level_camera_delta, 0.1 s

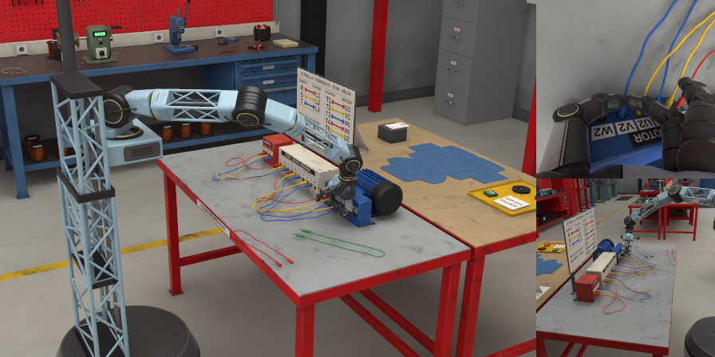R 286 1174 2547, -11 94 33, -54 -34 77, 0, tips 0 -14 159, 30 94 176, 0 7 161, -30 95 177. Camera 1222, 0 38 93, 100 0 0

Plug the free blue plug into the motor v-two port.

R504498502500500499500t500508495i500501500m500486491r500500500
